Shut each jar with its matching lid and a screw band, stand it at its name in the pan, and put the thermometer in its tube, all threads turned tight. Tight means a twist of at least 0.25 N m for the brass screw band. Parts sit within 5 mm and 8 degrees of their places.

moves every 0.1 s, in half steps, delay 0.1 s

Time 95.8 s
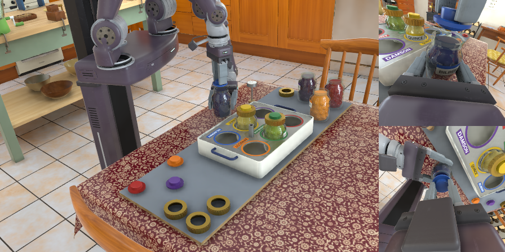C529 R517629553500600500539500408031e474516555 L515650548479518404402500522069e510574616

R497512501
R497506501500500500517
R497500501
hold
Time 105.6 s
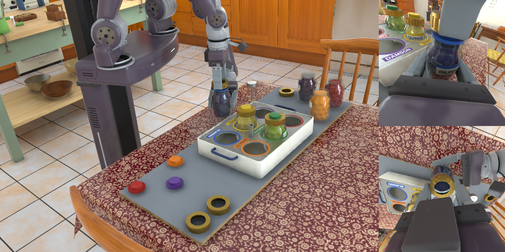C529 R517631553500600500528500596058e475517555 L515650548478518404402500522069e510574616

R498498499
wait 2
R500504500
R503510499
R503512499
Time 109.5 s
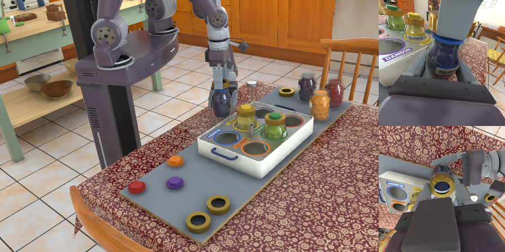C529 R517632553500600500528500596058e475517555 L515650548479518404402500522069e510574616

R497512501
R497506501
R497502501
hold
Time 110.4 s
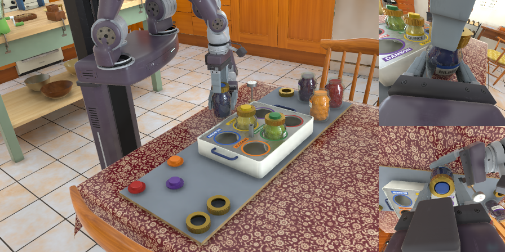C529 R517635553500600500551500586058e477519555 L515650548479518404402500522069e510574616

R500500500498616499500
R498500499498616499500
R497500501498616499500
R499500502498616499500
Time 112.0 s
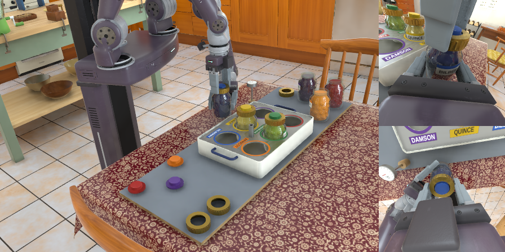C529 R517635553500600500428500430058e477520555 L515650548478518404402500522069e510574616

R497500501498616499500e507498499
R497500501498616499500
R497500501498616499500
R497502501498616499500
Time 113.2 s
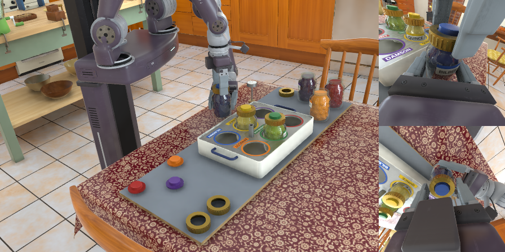C529 R517636553500600500478500597069e478520555 L515650548479518404402500522069e510574616

R497498501500402500500
R498498499500388500500
R500498500500384500500
R499498502502382501500
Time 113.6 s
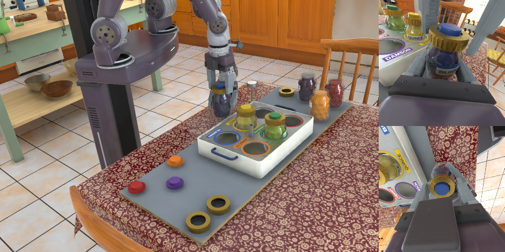C529 R517636553500600499417500555069e478520555 L515650548478518404402500522069e510574616

R497498501502382501500
R498498499502382501500
R498498499502382501500
R499498502500382500500
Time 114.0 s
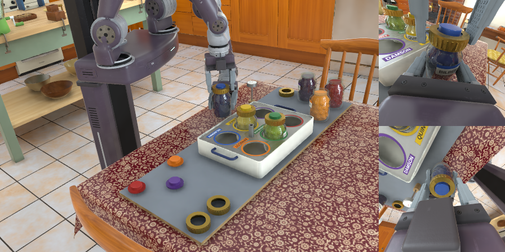C529 R517636553500600500402500482069e478520555 L515650548478518404402500522069e510574616

R499498502500382500500
R497498501502384501500
R497500501502394501500
R499500502500412500478
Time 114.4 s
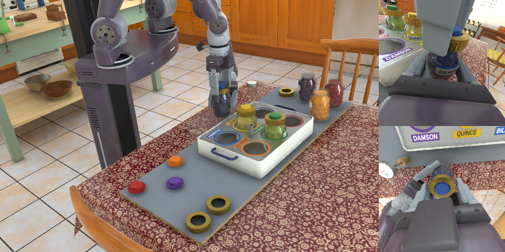C529 R517636553500600500450500414069e478520555 L515650548478518404402500522069e510574616

R499498502500446500500
hold
hold
R498498499500506500500
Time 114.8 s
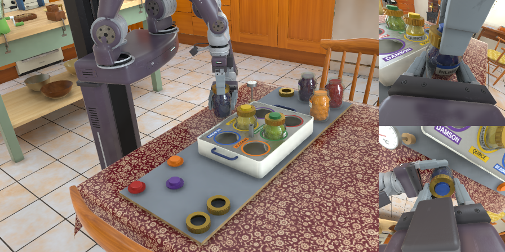C529 R518636553500600500490500401058e478520555 L515650548479518404402500522069e510574616

R498498499500536500500
R498498499498572499500
R497498501498598499500
R497498501498610499500
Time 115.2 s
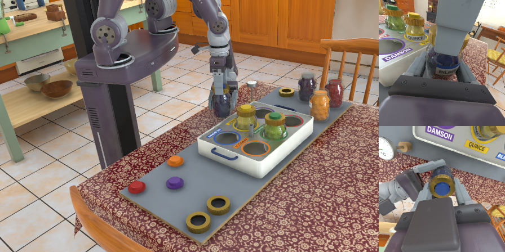C529 R518636553500600500464500407058e478520555 L515650548478518404402500522069e510574616

R497498501498616499500
R497498501500618500500
R497498501500618500500
R497498501498618499500
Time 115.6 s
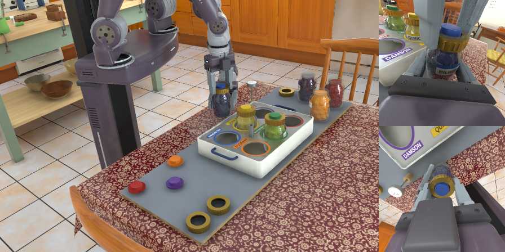C529 R517636553500600500407500464058e478520555 L515650548478517404402500522069e510574616

R497498501498618499500
R497498501498618499500
R497498501498618499500
R499498502498616499500
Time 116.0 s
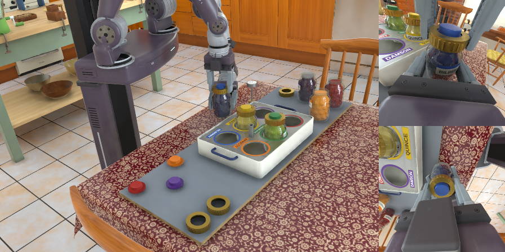C529 R517636553500600500412500548058e478520555 L515650548478517404402500522069e510574616

R499498502500606500500
R499498502500590500500
R497498501498554499500
R500498500
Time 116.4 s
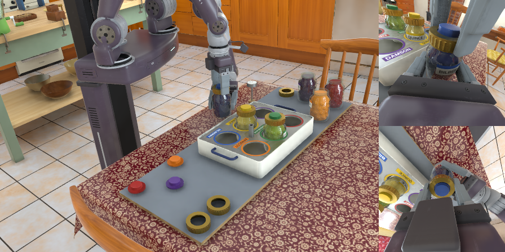C529 R517636553499600500469500595058e478520555 L515650548477518404403499523069e511574616

R499498502501508498500
hold
hold
L501498498500494500526
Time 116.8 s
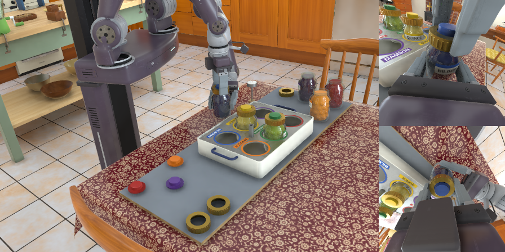C529 R517636553500600499477501597058e478520555 L515650548476518405403500524068e511574616

hold
hold
hold
R500490500 L499498506
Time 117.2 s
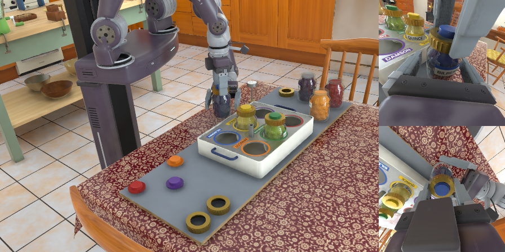C529 R517637553500600500479500598058e478521555 L515650548478518404403500522094e510574616

R500468500 L502498532500504500500
R498444499 L508498562500508500500
R498426490500504500500 L514498587500510500500
R498416477500508500500 L519498603500510500500
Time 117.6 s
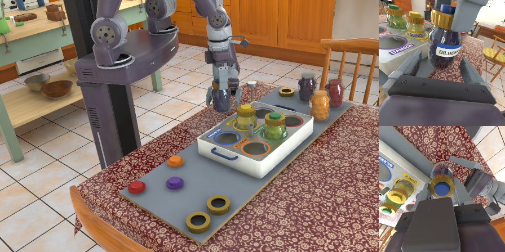C529 R517629552500600500479500598058e475517555 L517650557475518405403500526094e513573620

R499418457500514500500 L532496604500502500500
R499430437500520500500 L548494594500488500500
R501446420498526499500 L575488574500470500500
R502458410498528499500 L599484552500458500500
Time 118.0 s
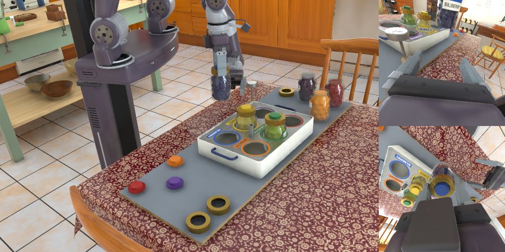C529 R517614542500600500491500600058e467510551 L526649577479518404402500522094e518573635

R501464402498530499500 L611482536500456500500
R500470400498530499500 L615482529500458500500
R500476398498528499500 L618480526501462498500
R500482400500526500500 L617480525501464498500
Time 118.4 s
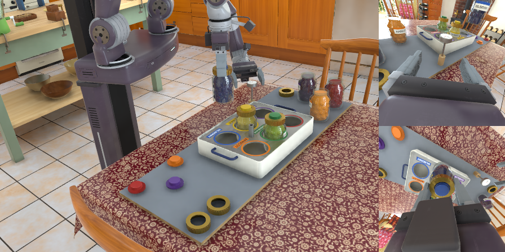C529 R518607519500600500515500599058e465509541 L552645586512517402401500488094e520571644

R501498402500524500500 L616480527500466500500
R501518411498522499500 L616480527500468500500
R499544433498516499500 L616480527500470500500
R499564457498510499500 L611480527500472500500
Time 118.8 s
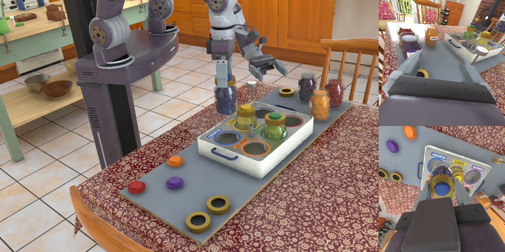C529 R518610502500600500529500596058e467513534 L574642590531517406405500469094e522571645

R499562479 L589482523500476500500
R498546495500502500500 L563486517501482498500
R496526500 L535492510
R497508501 L514496507500496500500
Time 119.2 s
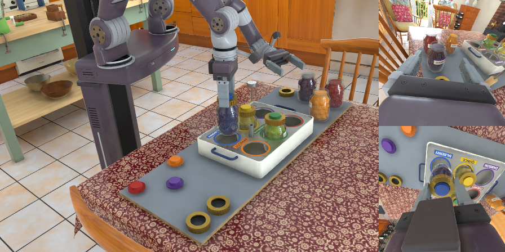C529 R518622498500600500533500595058e472519528 L591639594544517412410500456094e525572646

R497500501 L505496504
L501496503500498500500
L500498500
hold
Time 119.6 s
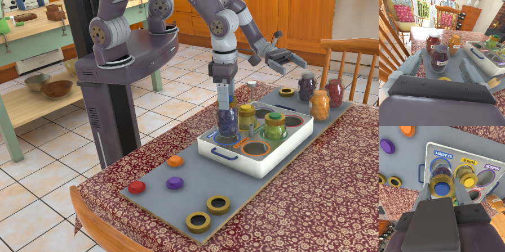C529 R518623498500600500533500595058e473520527 L592639594545517412411500455094e526572646

hold
hold
R494516499
R488536497500502500500
R488550497500502500500
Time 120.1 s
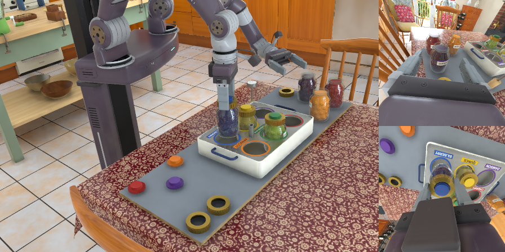C529 R518625497500600500533500595058e473521527 L592639594545517412411500455094e526572646

R496548498
R497546501
R499536502
R497526501
